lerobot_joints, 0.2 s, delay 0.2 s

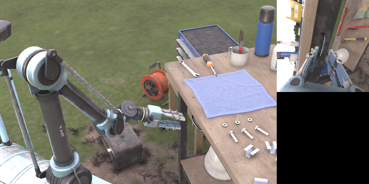R joints -79 -1 147 -50 40 147, 483 485 835, 64 65 -42, -30 -30 -91, 36. Camera 1057 -652 1849, -47 69 -55, 85 52 -7
{"j1.pos": -78.5, "j2.pos": -1.1, "j3.pos": 147.4, "j4.pos": -50.4, "j5.pos": 40.4, "j6.pos": 147.2, "grip.pos": 30}

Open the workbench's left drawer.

{"j1.pos": -76.2, "j2.pos": 5.7, "j3.pos": 152.5, "j4.pos": -51.6, "j5.pos": 37.8, "j6.pos": 147.5, "grip.pos": 30}
